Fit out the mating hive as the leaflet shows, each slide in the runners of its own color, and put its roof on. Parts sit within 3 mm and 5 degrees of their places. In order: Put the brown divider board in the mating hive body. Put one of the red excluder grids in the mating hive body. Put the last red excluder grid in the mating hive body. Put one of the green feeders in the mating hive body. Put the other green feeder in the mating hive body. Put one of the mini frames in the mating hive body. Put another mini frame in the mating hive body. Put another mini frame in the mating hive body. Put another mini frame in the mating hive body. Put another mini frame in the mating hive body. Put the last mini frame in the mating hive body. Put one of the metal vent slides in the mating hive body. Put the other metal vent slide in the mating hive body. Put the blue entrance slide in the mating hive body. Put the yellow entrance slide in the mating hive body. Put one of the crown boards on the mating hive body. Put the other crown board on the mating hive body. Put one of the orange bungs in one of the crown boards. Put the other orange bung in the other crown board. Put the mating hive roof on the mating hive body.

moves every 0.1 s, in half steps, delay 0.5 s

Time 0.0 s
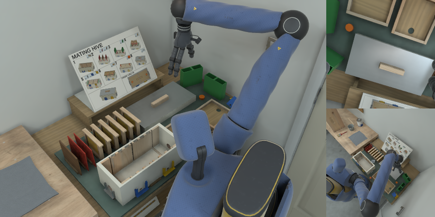C542 R519719581500600500448500415153t500408677i515590678m485590678e612640519

R500498496
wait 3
R502498498e507498512
Re511496513
Re511496515
Re511498515
Re511494517
Re511492517
Re513492519
Re513492521
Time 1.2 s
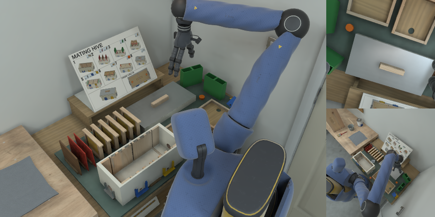C542 R519719581500600500448500415153t500408677i515590678m485590678e613639521

Re513490521
Re513490523
Re514488525
Re516488525
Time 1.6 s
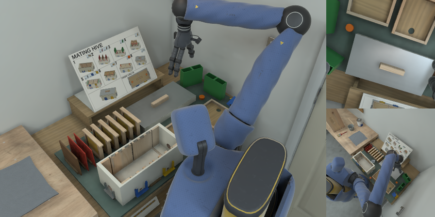C542 R519719581500600500448500415153t500408677i515590678m485590678e615636524

Re514488527
Re514486527
Re514484527
Re514484527
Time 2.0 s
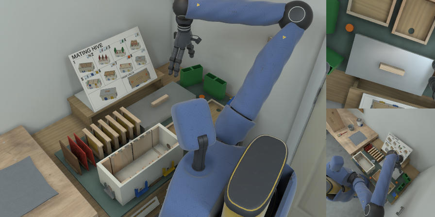C542 R519719581500600500448500415153t500408677i515590678m485590678e617633528

Re512484527
Re512484527
R502498498e512484527
Re512484527
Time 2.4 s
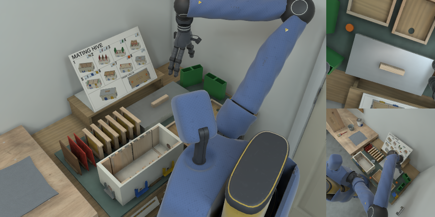C542 R519719581500600500448500415153t500408677i515590678m485590678e619629533

Re510484527
Re508484528
R500498496e508486528
Re508486526
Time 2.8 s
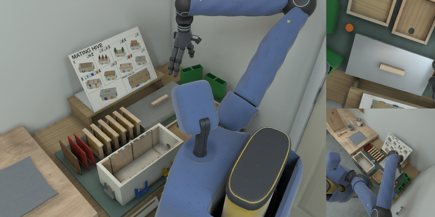C542 R519719581500600500448500415153t500408677i515590678m485590678e621624538

Re507486524
Re507486524
Re505484524
Re506484526
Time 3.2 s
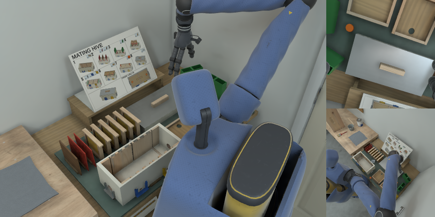C542 R519719581500600499448500415153t500408677i515590678m485590678e622620543

Re506484526
Re505484524
Re504484524
Re504484524
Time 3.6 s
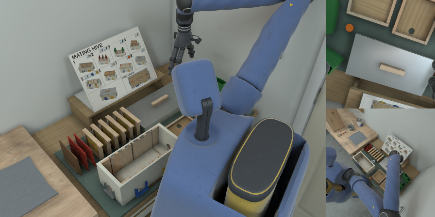C542 R519719581500600500448499415153t500408677i515590678m485590678e623616548

Re504484524
Re504486524
R502496498e502486524
R502500500
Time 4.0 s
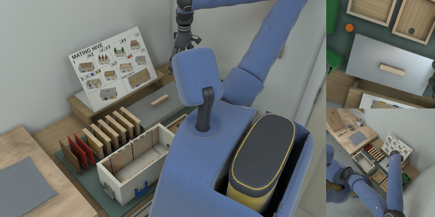C542 R519719581500600499448499415153t500408677i515590678m485590678e623611553

hold
hold
hold
hold
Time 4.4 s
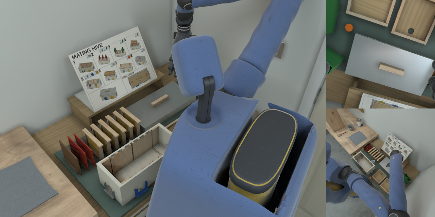C542 R518719581500600500448500415153t500408677i515590678m485590678e623608556

R498494496t500503500i500497500m500497500e496488496
R492490495t500512500i500489500m500489500e487476491
R479486489i500488500m500488500e480478495
R469482486t500510499i500489499m500489499
R463480486t500508499i500490499m500490499
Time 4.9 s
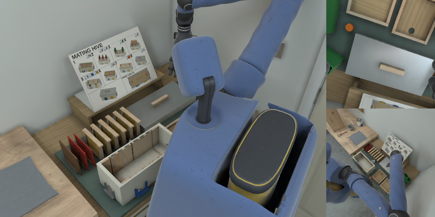C542 R518720581500600500448499415153t500408677i515590678m485590678e623608556

R463478486t500507500i500489500m500489500
R471482488t500506500i500488500m500488500
R481488491t500506500i500488500m500488500
R492492495t500507500i500488500m500488500
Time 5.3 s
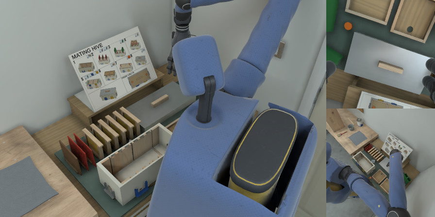C542 R514717579500600500448500415132t500421677i515576678m485576678e618603555

Rt500508500i500488500m500488500
Rt500508500i500488500m500488500
Rt500509500i500488500m500488500
Rt500509500i500488500m500488500
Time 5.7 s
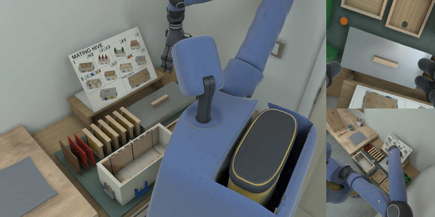C542 R508715578500600500448500415110t500430677i515562678m485562678e613600555

Rt500510500i500488500m500488500
R500496496t500510500i500488500m500488500
R500494494t500510500i500488500m500488500
Rt500512500i500488500m500488500
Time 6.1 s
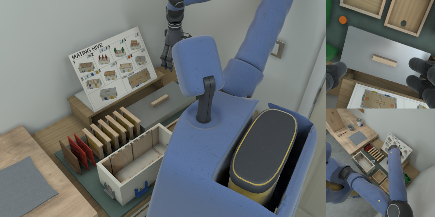C542 R508714578500600500448499415089t500438677i515549678m485549678e613600556

Rt500512500i500488500m500488500
Rt500512500i500488500m500488500
Rt500512500i500489500m500489500
Rt500512500i500495500m500495500
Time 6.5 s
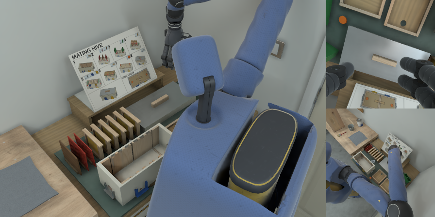C542 R508714578500600500448499415063t500450677i515536678m485536678e613600555

Rt500512500i500496500m500496500
Rt500512500 B499500501
Rt500504499i500494499m500494499 B495502505
R502496496t500502500i500499500m500499500 B489505511
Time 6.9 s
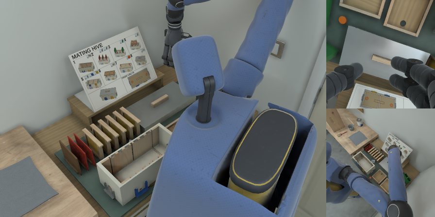C542 R508714578500600500448499415035t500465677i515522678m485522678e613600555

Rt500504499i500498499m500498499 B482507518
Rt500510497i500495498m500495498 B475509525
Rt500501500i500501500m500501500 B469511531
Rt500500501 B463513536
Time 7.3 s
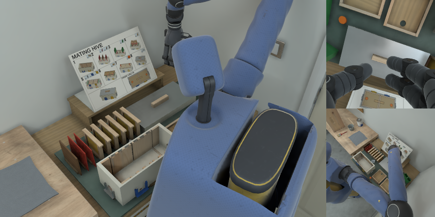C542 R507714577500600499448499414017t500478677i515517678m485517678e613600555

B458515542
Ri500502501m500502501 B453517547
B448518552
B443519556
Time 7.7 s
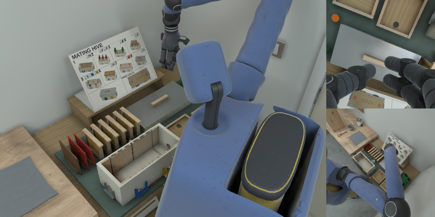C542 R503714566500600500454499411008t500484675i515514677m485514677e610600551

B439520560
B436521563
B434522565
B432523567
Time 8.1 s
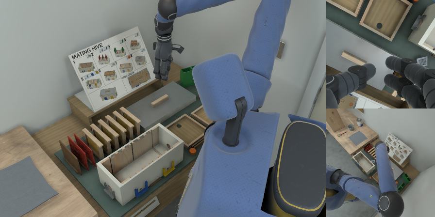C542 R495714544500600499467499406014t500481677i515517678m485517678e603600544

B431523568
B430523569
B429523569
B431523568
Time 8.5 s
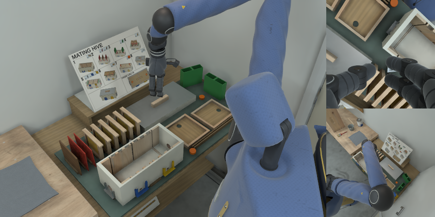C542 R489714509500600499488499401014t500481677i515517678m485517678e595600534

B432522567
B434522565
B437521562
B440520559
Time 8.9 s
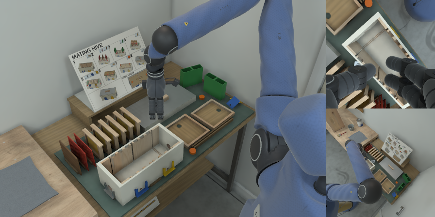C542 R490714478500600500506500400014t500481677i515517678m485517678e589600520

B443519556
B448518552
B453516547
B458515541
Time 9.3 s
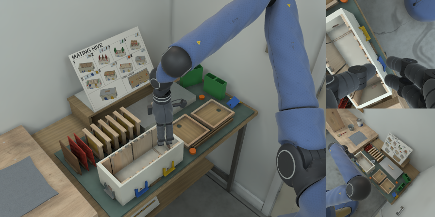C542 R497714446500600500525500403014t500481677i515517678m485517678e586600506

B464513535
B470511530
B476508524
B482506518
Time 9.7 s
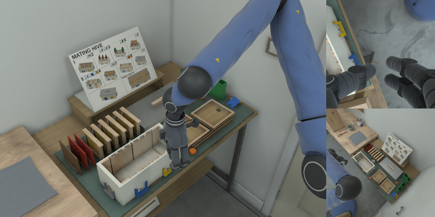C542 R509714419500600500541500409014t500481677i515517678m485517678e586600495

B489504511
hold
hold
hold
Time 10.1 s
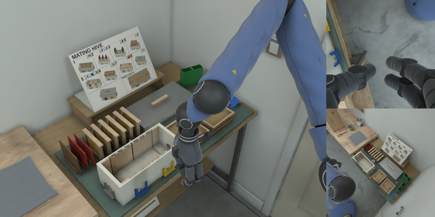C542 R516714408500600500548500412014t500481677i515517678m485517678e587600488

R492500504500504500500
R481504515500508500500
R458512529500514500500
R436518540498520502500
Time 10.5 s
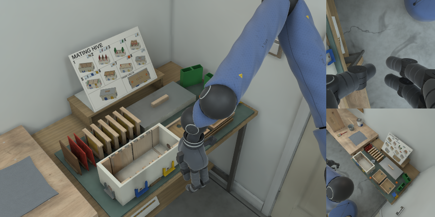C542 R517714406500600499550500413014t500481677i515517678m485517678e587600487

R423524549498524502500
R419524553500526502500
R419524551500526502500
R419522549500526502500
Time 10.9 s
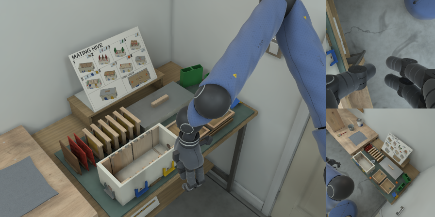C542 R512716409500600499544499410014t500481677i515517678m485517678e585601487

R417524551500526502500
R417524553500526502500
R417524553500526504500
R417524553500526504500e457524491
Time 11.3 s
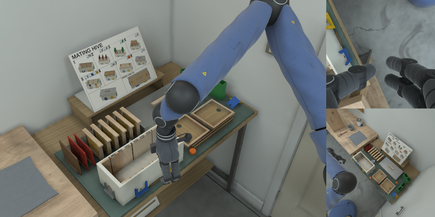C542 R494722420501600498527497404014t500481677i515517678m485517678e578607488

R417524551500526504500
R417522551500526502500
R417522551500526502500
R417524551500526504500
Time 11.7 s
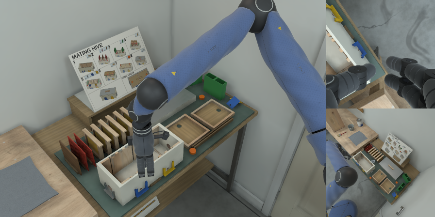C542 R475727431500600497508497400014t500481677i515517678m485517678e569612487

R417524551500526504500
R417522553498528504500
R417522551498526504500
R417524551500526504500
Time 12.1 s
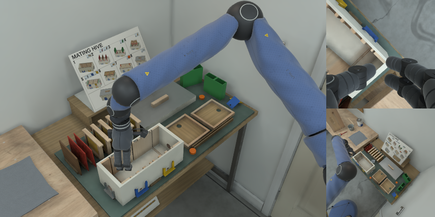C542 R457733442500600496489496401014t500481677i515517678m485517678e558616483

R415524549500526502500
R415524551500526502500e428532442
R417522551500526504500e429522430
R417520549500526504500e429524422
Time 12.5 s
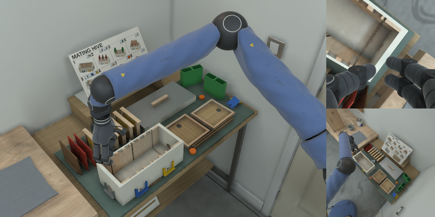C542 R438739453499600494469494405014t500481677i515517678m485517678e547623477

R421520547500526504500e429538426
R423520547500524504500e432554434
R429520545500522504500e438566446
R432520540500520504500e443578455
